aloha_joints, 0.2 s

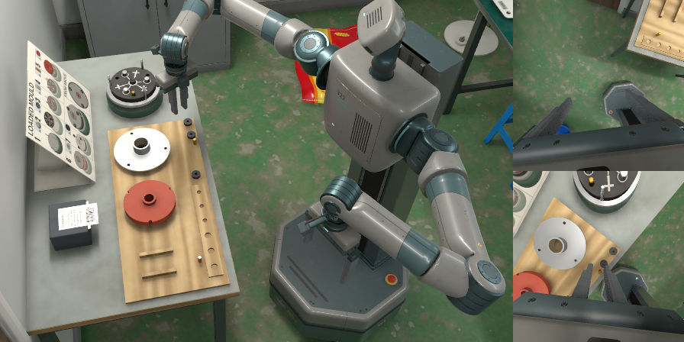R joints 63 83 -54 125 -88 99 -54, 423 -474 154, 0 -1 -100, -100 -7 0, 27. L joints 105 55 -78 122 -70 106 -110, 470 282 294, 0 0 -100, 0 -100 0, 128. Torso joints 680. Base. Camera 1098 757 1608, -39 -47 -79, -80 60 3
[1.825, 0.966, -1.354, 2.126, -1.213, 1.849, -1.916, 1.00, 1.100, 1.456, -0.943, 2.180, -1.537, 1.734, -0.936, 0.21, 0.680, 0.000, 0.000, 0.000]

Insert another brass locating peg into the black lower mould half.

[1.825, 0.966, -1.354, 2.126, -1.214, 1.849, -1.916, 1.00, 1.027, 1.415, -0.987, 2.287, -1.600, 1.654, -0.667, 0.21, 0.680, 0.000, 0.000, -0.001]
